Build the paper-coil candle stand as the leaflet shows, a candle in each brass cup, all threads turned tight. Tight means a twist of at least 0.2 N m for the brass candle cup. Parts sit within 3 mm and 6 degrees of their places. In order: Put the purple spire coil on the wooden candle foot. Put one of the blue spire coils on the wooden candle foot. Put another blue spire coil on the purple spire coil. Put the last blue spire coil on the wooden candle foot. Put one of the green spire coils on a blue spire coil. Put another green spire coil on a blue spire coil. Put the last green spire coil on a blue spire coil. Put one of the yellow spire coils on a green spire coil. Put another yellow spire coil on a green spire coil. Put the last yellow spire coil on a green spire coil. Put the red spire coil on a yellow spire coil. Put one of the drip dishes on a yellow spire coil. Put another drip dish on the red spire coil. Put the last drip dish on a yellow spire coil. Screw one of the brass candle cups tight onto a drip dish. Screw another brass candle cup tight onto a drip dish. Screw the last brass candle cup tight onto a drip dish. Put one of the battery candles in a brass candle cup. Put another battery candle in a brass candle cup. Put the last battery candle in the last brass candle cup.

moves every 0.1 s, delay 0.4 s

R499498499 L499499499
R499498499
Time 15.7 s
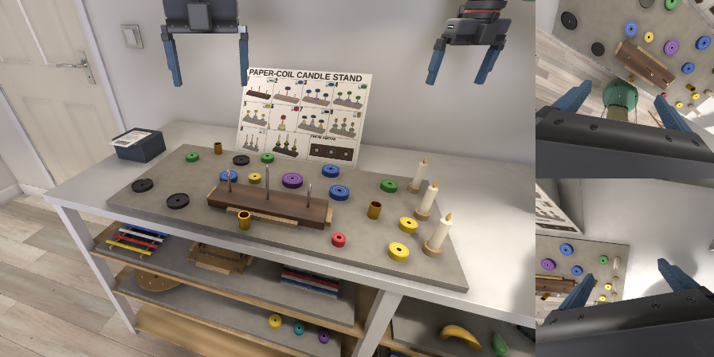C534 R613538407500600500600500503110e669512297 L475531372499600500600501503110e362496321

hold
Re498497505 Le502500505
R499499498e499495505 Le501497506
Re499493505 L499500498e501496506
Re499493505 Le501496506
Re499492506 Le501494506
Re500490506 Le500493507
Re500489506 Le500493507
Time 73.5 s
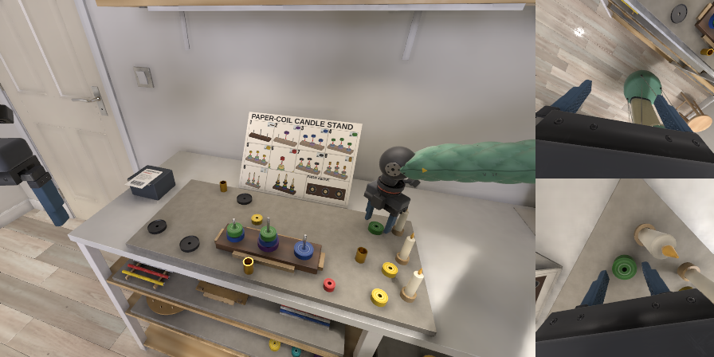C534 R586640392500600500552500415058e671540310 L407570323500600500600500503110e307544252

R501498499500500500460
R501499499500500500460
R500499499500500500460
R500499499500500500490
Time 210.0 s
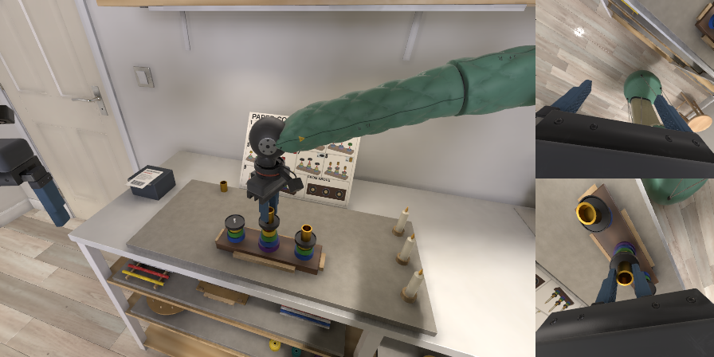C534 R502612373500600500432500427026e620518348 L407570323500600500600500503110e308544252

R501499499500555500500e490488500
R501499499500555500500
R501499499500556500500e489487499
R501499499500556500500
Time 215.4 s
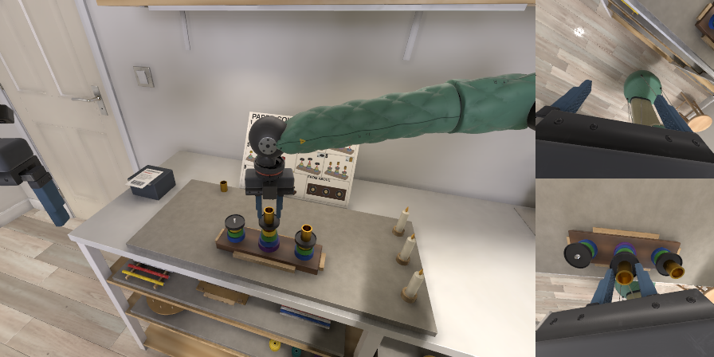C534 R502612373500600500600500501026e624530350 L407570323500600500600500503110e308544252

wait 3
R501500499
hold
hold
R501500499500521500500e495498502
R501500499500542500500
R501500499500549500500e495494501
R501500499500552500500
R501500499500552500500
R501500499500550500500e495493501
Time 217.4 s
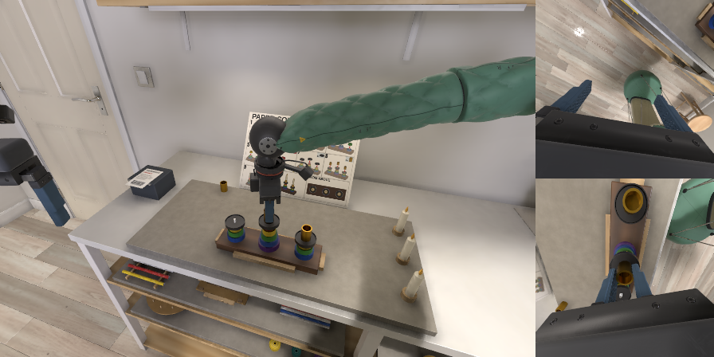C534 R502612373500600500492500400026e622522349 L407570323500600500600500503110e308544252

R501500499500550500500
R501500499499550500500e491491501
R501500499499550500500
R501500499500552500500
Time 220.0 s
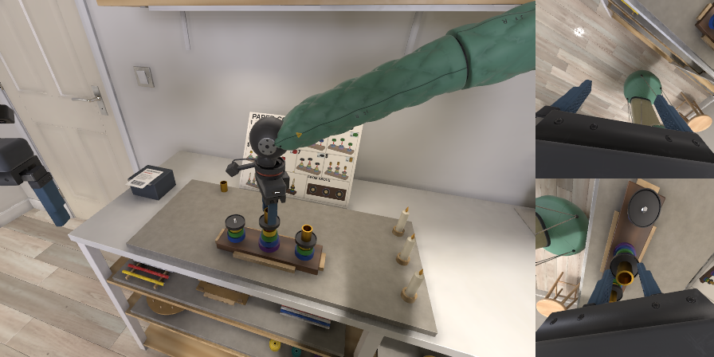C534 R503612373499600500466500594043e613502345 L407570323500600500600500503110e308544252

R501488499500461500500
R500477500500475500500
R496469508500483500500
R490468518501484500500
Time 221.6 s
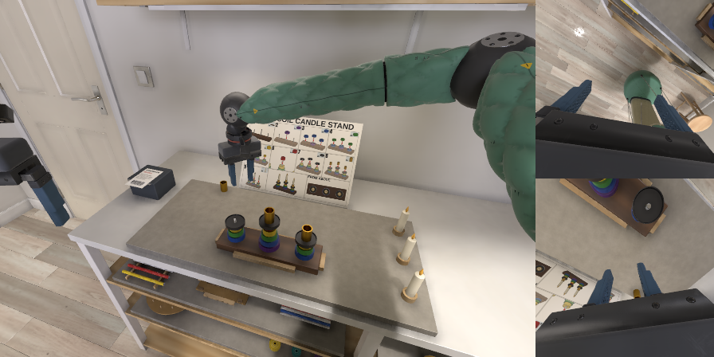C534 R481610410500600499413500450043e596522359 L407570323500600500600500503110e308543252

R477517540501483501500
R477518539501483501500
R481517533502484500500
R485517526502483500500
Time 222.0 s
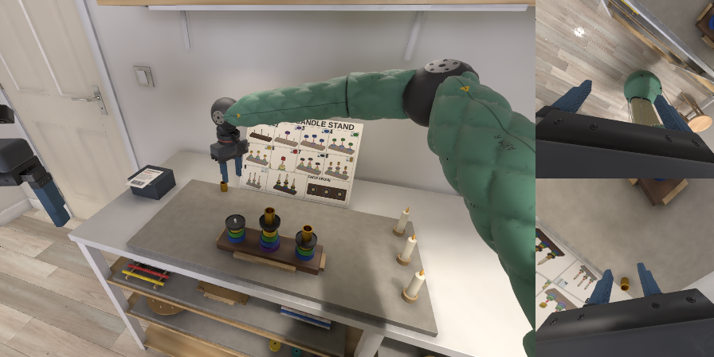C534 R472618427500600499429499430043e581532364 L407570323500600500600500503110e308543251

R492515515501483500500
R498514505501484500500
R501507501501490501500
hold
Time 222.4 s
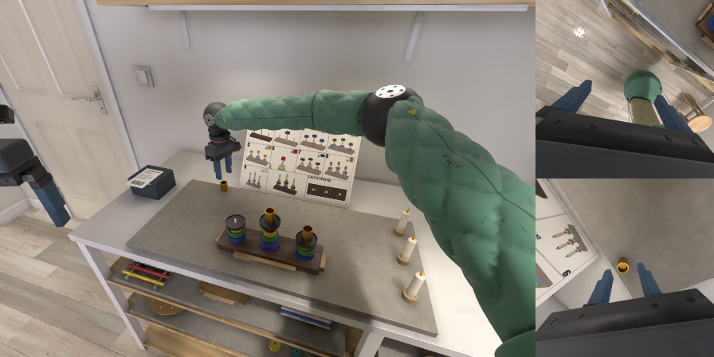C534 R462626443500600499449499414043e563544367 L408570322500600500600500503110e308543251

hold
R501499498
hold
R502502497
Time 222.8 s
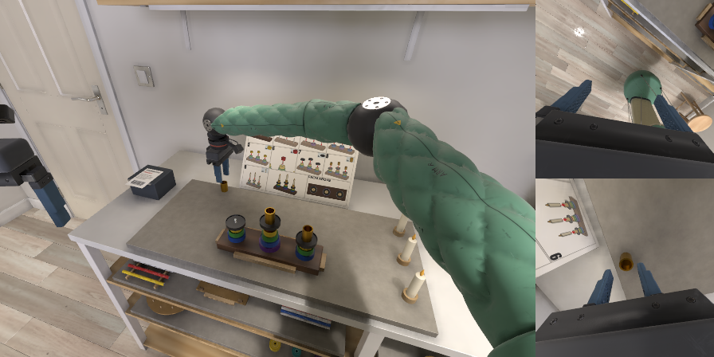C534 R461631446500600500466499406043e558549368 L408570322500600500600500503110e308543252

R503506495
R503512496
R502517498
R501516499
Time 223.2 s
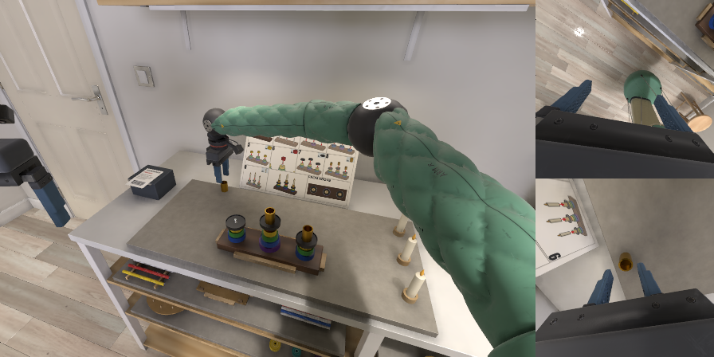C534 R461631446500600500466500406043e559550368 L408570322500600500600500503110e308543252

R501512499
R501505498
hold
hold
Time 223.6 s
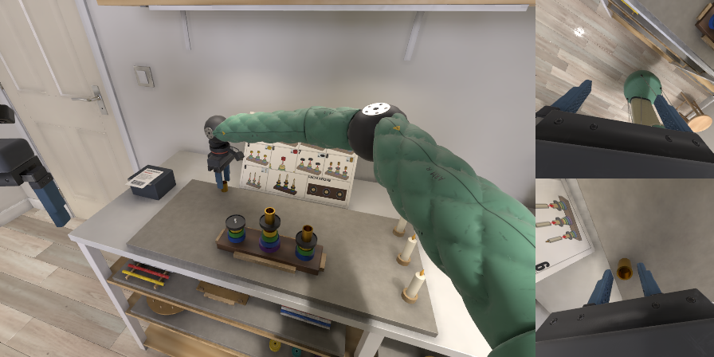C534 R461638445500600500466500406043e559552368 L408570322500600500600500503110e308543252

R501498499500500500460
R501498499500500500460
R501498499500500500460
R501498499500500500473
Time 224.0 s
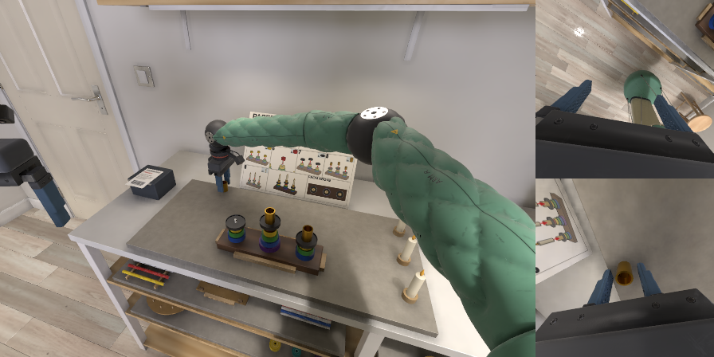C534 R461641445500600500466500406043e559554368 L408570322500600500600500503110e308543251

hold
hold
hold
hold
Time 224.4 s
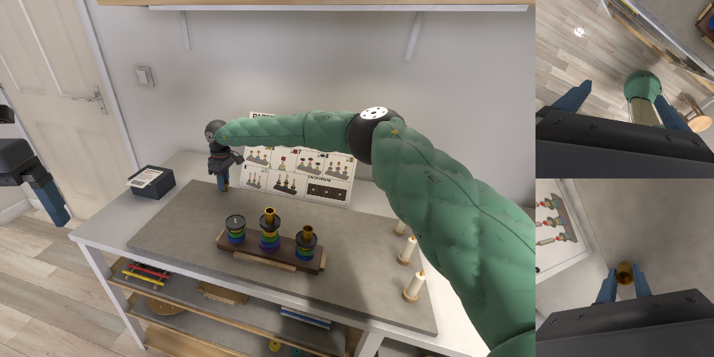C534 R461641445500600500466500406026e559554368 L408570322500600500600500503110e308543252

hold
hold
hold
R501497499
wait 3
R502491496500493500500
R503483492500486500500
R507480480500483500500
R510481468500483500500e518486499
R511481463500483501500
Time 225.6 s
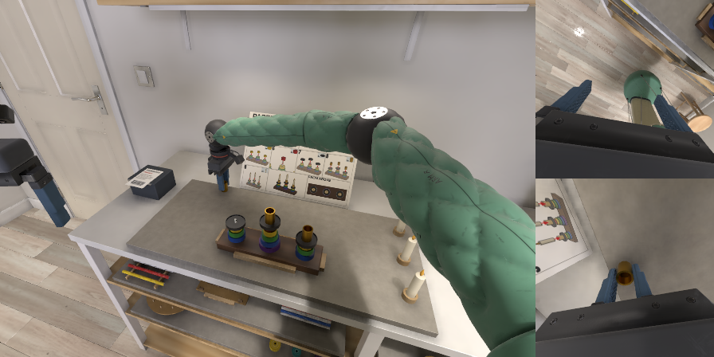C534 R461640445500600500466500406026e559554368 L408570322500600500600500503110e308543251

R512482461500483500500
R512483461500483500500
R512483460499483500500
R512483460499484500500
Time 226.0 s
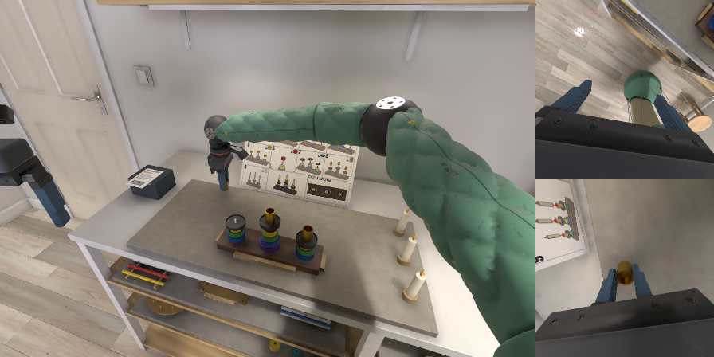C534 R464634437500600500489500401026e567548368 L408570322500600500600500503110e308543251

R512483460499483500500
R512483461499483500500
R512483461500483500500e514491496
R511483460500483500500e515490495
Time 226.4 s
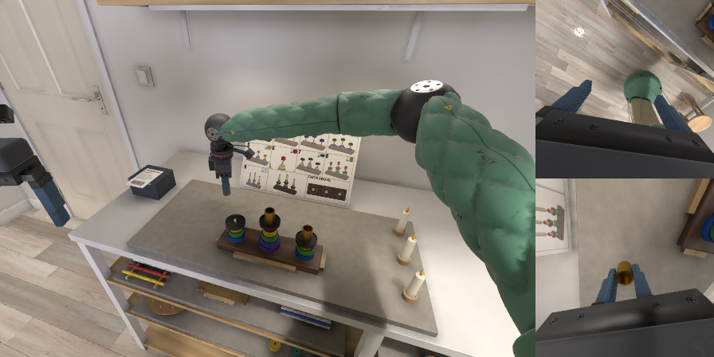C534 R468627420500600501515501401026e580541366 L408570322500600500600500503110e308543252

R511483461499484500500e515492495
R512483460499483499500
R512485463500483499500
R509492469500483500500
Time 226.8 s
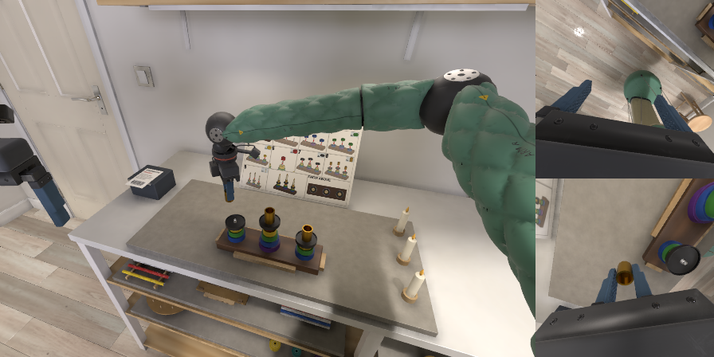C534 R473620403500600501540501408026e590535363 L408570322500600500600500503110e308543252

R507500476499483500500
R504507487499483500500
R502509496500485500500
R501505499500491500500
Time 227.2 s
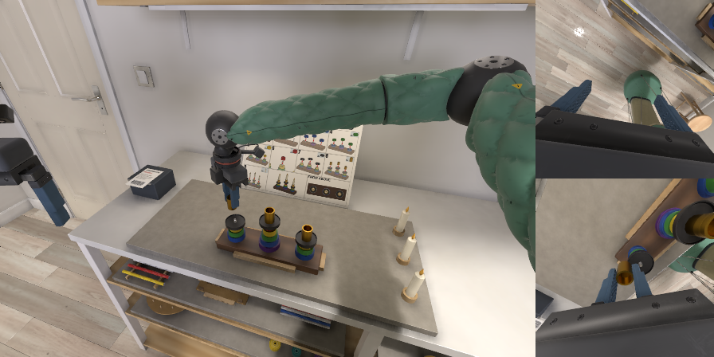C534 R477614389500600500559500420026e598530360 L407570323500600500600500503110e308543252

R501500499500497500500
hold
hold
R501500499
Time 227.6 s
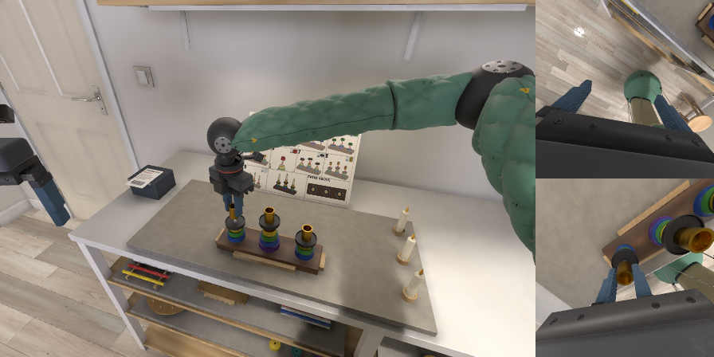C534 R479616381500600500580500440026e601533360 L407570323500600500600500503110e308543252

R501502500
R500502500
R500502499
R501502498
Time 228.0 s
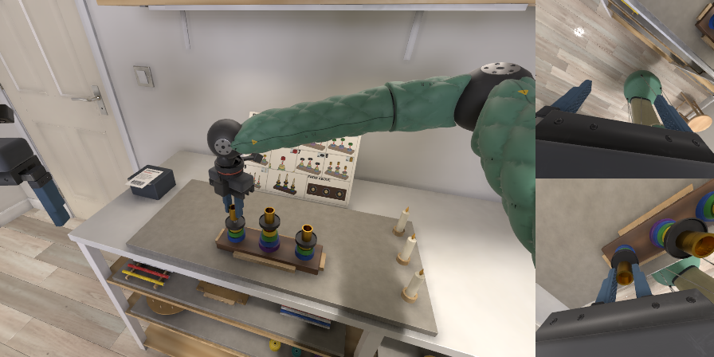C534 R479616381500600500581500442026e601533360 L407570323500600500600500503110e308543252

R501503498
hold
hold
hold
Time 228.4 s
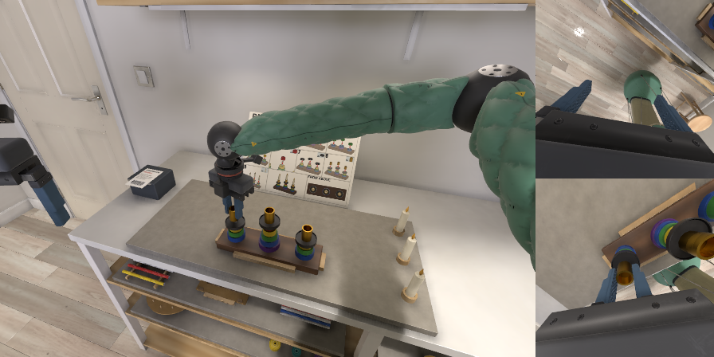C534 R479618381500600500581500442026e600534361 L407570323500600500600500503110e308543252

R501499499e497500501
R501496499
R501495499
hold
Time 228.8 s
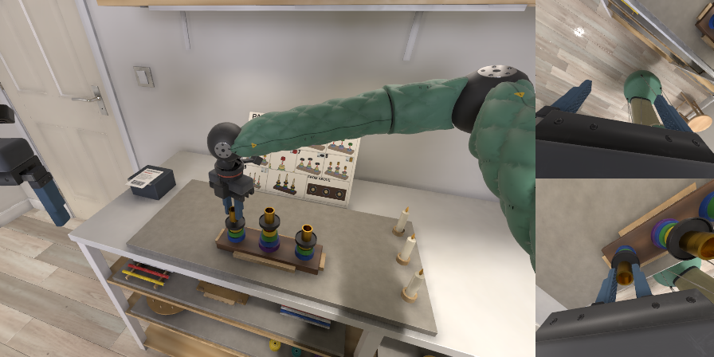C534 R479618381500600501581500442026e600534361 L407570323500600500600500503110e308543252

R501498499
R501501499
R501503499
R501503499
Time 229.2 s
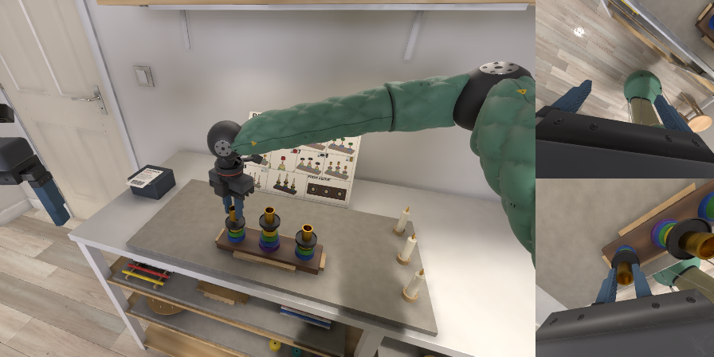C534 R479617381500600500581500442026e600533360 L407570323500600500600500503110e308543252

R501502499
hold
hold
hold
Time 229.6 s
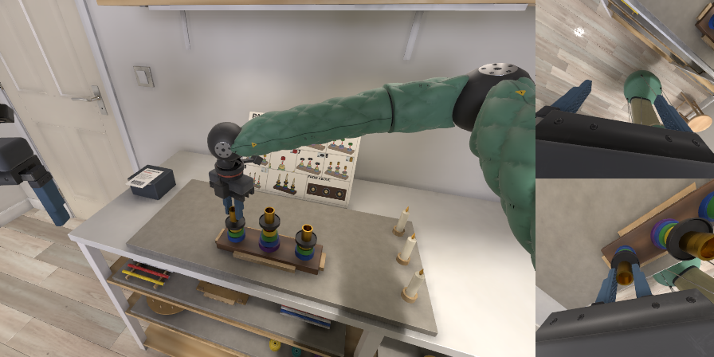C534 R479618381500600500581500442026e600533361 L407570323500600500600500503110e308543252

R501498499500521500500
R501498499500543500500
R501498499500551500500e494495501
R501498499500553500500
R501498499500551500500e494493500
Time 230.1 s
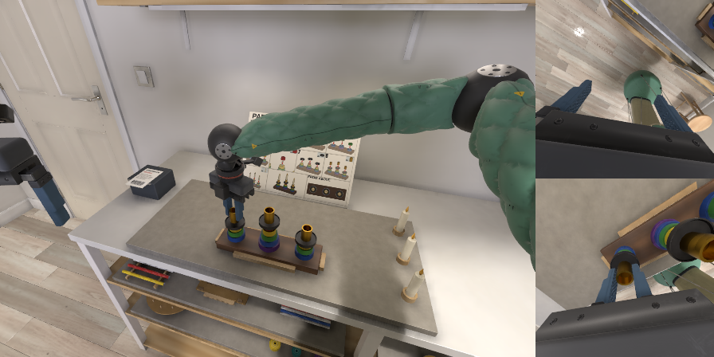C534 R479619381500600500581500442026e600534361 L407570323500600500600500503110e308543252

R500498499500552500500
R500498499500552500500
R501498499500551500500e493495501
R501498499500552500500
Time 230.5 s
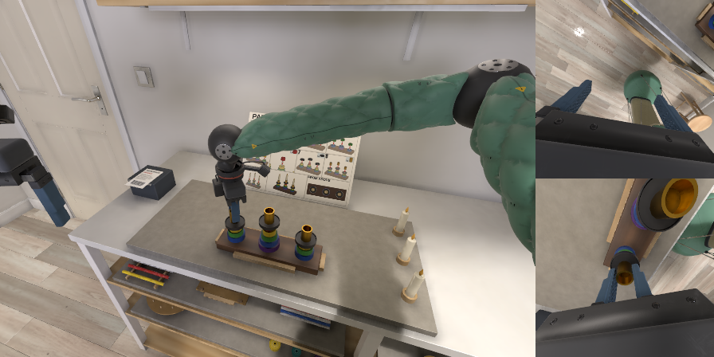C534 R479619381500600500523500403026e600532360 L407570323500600500600500503110e308543252

R501498499500553500500e492491500
R501498499500552500500
R501498499500552500500
R501498499500552500500e490492500
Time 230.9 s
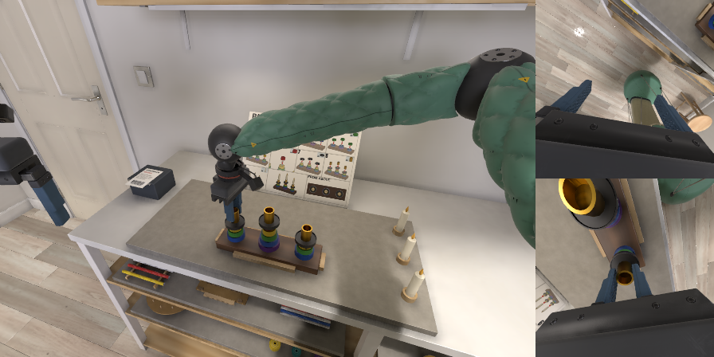C534 R479619381500600500448500415026e598527360 L407570323500600500600500503110e308543252

R501498499500553500500
R501498499500552500500e490490499
R501498499500551500500
R501498499500551500500
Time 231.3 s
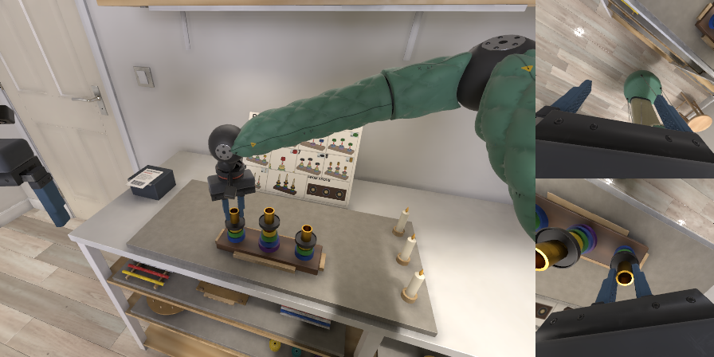C534 R479619381500600500403500476026e597523359 L407570323500600500600500503110e308543252

R501498499500553500500e489489499
R501498499500552500500
R501498499500548500500
R501498499500530500500e491494500
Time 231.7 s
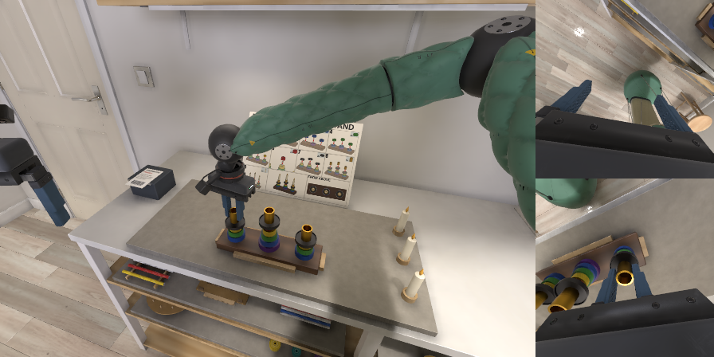C534 R479619381500600500415500553026e594516357 L407570323500600500600500503110e308543252

hold
hold
hold
R501498499500500500513
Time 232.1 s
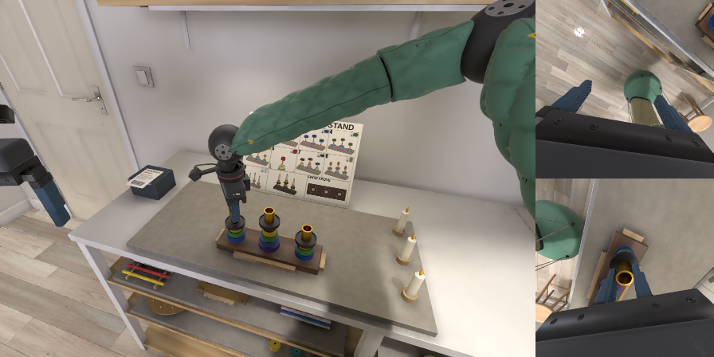C534 R479619381500600500468500595026e591510356 L407570323500600500600500503110e308543252

hold
hold
hold
R501499499500488501500
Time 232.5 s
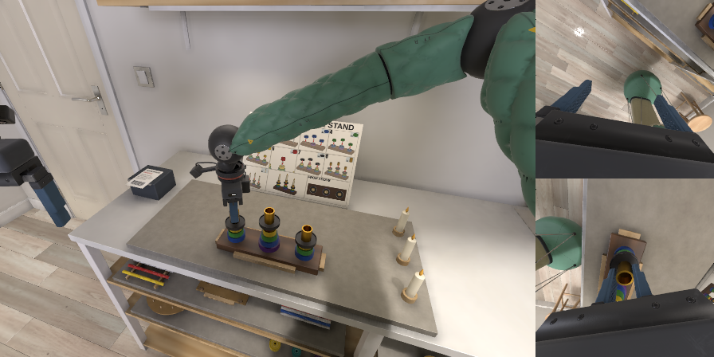C534 R479620381500600500485500599026e590509356 L407570323500600500600500503110e308543252

R501499499500465501500
R501499499500450500500
R501499499500445500500e502519506
R501499499501446500500
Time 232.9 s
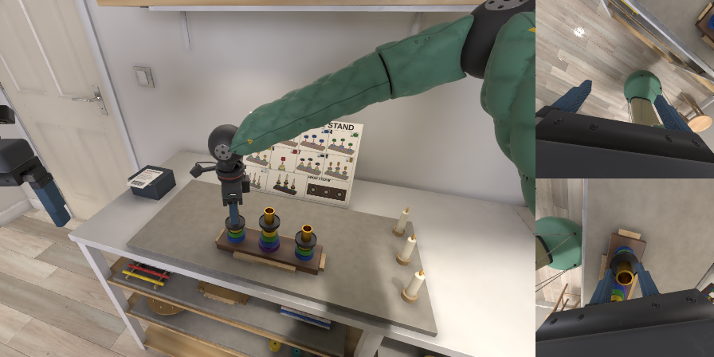C534 R479619381500600500483500598039e590509356 L407570323500600500600500503110e308543252

R501498499501445500500
R501498499500444500500
R501499499500445500500e502516505
R501500499500446500500
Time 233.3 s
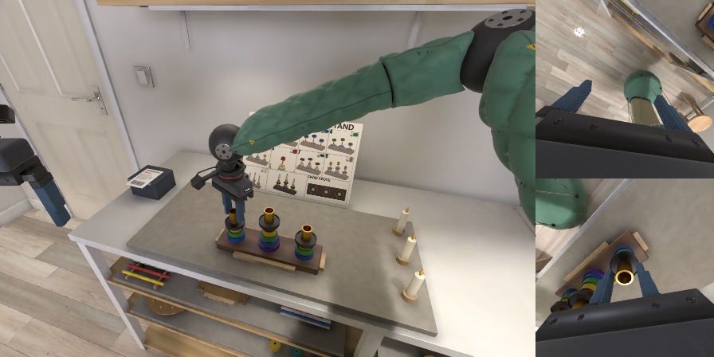C534 R479619381499600500421500562039e594514357 L407570323500600500600500503110e308543252

R500498499500446500500
R501499499500445500500e502515504
R501499499501445501500
R501498499500445501500
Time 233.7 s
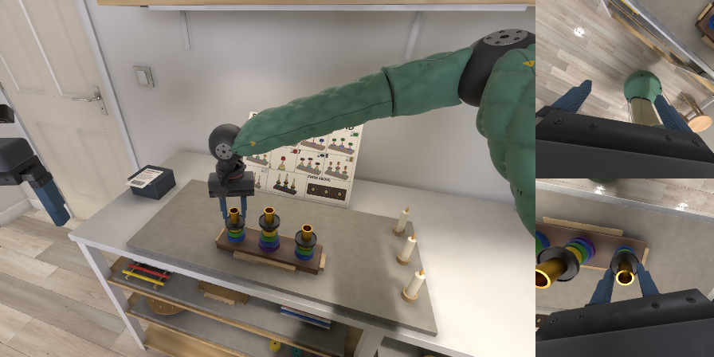C534 R479619381500600500402500482039e596521358 L407570323500600500600500503110e308543252

R502499499500445500500e499515504
R501499499501446500500
R500499498500446500500
R501499499500445500500e498512503
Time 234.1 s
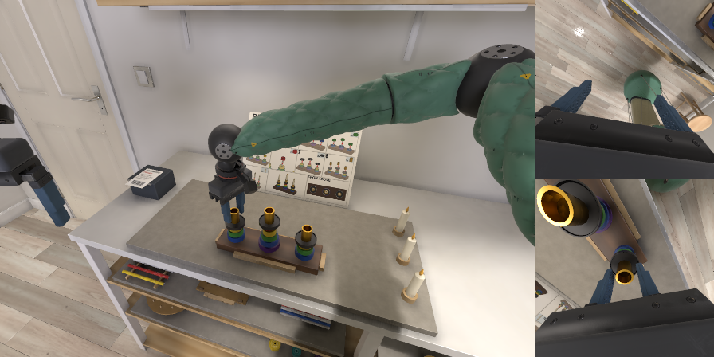C534 R479619381500600500447500415039e598526359 L407570323500600500600500503110e308543252

R501498500500445500500
R501498499500445500500
R501499499500446500500e498511503
R501499499500444501500
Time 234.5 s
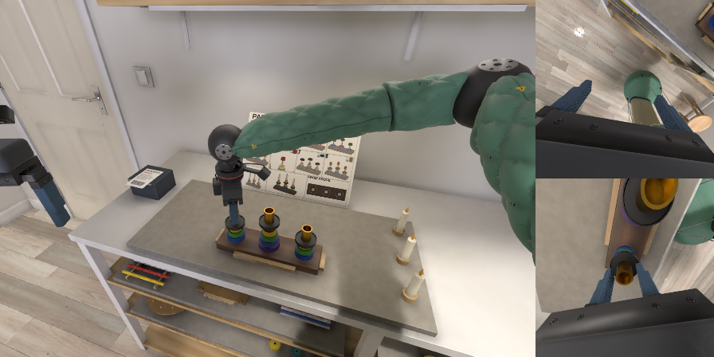C534 R479619381500600500527500404039e600532360 L407570323500600500600500503110e308543252

R501498499500445501500
R501499499500446500500e498508502
R501499499501445500500
R501498499501444500500
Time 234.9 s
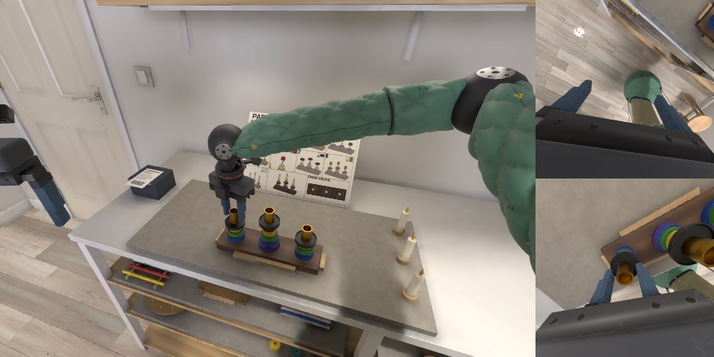C534 R479619381500600500590500456039e600535361 L407570323500600500600500503110e308543252

R501499499500444500500e496511503
R501499499500446500500
R501499499500446500500
R501499499500458500500e496507502
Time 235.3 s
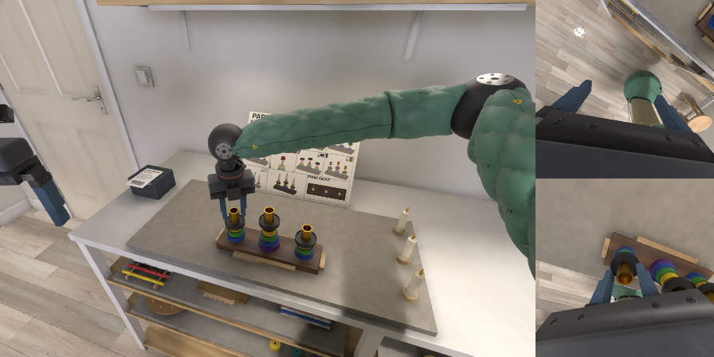C534 R479619381500600500593500537039e601538361 L407570323500600500600500503110e308543252

R501498499501480500500
hold
R501499498500500500500
R501499499500500500461
